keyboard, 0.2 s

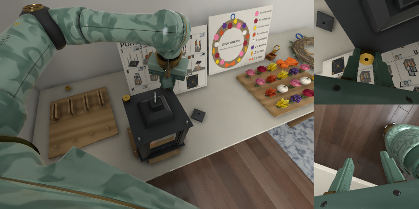R 428 373 -16, 0 100 1, -51 0 -86, 48. L 38 362 336, 5 99 15, -95 0 30, 23. Base. Head 24 55. Camera 574, 0 82 57, 100 0 0

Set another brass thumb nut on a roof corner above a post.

L> f3 s1 x11
